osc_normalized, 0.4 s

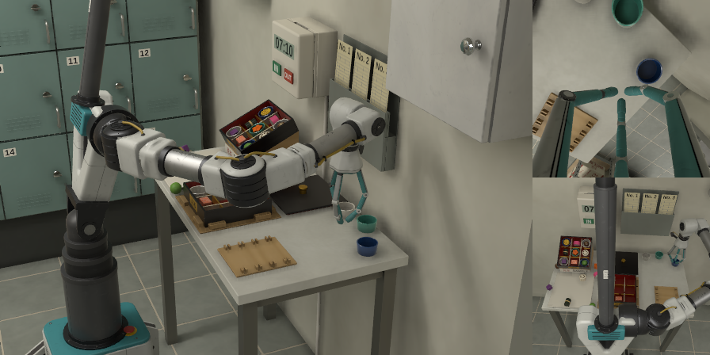R 598 -435 95, -1 0 -100, 7 -100 0, 13, tips 0 -13 199, 11 6 200, -11 7 200. Base. Camera -356 -1931 1047, 40 81 -43, 90 -44 0

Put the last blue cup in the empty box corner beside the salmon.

[0.284, -0.279, -0.092, -0.006, 0.011, 0.128, 0.85, 0.000, 0.000, 0.000, 0.000, 0.000, 0.000, 0.000, 0.000, 0.000, 0.000, 0.000, 0.000]
